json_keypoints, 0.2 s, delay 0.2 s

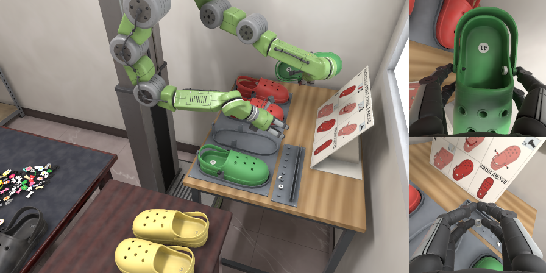R 527 -87 150, 72 37 -59, 60 -76 24, 0, tips 18 -7 146, 18 6 146, -18 14 146, -18 -13 146. L 551 254 231, -27 82 -50, -28 43 86, 110, tips 18 74 143, 18 -52 151, -18 -43 148, -18 64 143. Base. Camera 571 -1011 898, -28 70 -66, 94 34 -3
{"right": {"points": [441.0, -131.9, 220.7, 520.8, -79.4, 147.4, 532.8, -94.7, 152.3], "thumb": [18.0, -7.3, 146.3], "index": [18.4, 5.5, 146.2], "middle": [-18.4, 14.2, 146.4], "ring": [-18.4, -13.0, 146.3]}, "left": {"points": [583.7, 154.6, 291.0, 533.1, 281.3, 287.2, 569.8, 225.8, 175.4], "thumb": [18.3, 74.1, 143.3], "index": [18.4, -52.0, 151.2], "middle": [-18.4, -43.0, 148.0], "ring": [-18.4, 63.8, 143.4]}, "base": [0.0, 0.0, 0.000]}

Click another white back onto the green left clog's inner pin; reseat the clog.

{"right": {"points": [409.1, -12.8, 241.0, 489.6, 40.7, 169.1, 502.8, 26.7, 176.4], "thumb": [18.0, -4.9, 145.3], "index": [18.4, 1.4, 144.2], "middle": [-18.4, 8.6, 144.6], "ring": [-18.4, -6.9, 144.3]}, "left": {"points": [583.6, 154.3, 291.2, 535.2, 277.8, 281.0, 567.7, 228.9, 182.2], "thumb": [18.2, 15.1, 144.3], "index": [18.4, 21.0, 128.2], "middle": [-17.4, 21.2, 117.9], "ring": [-17.4, -17.0, 121.3]}, "base": [-0.1, 0.0, 0.000]}
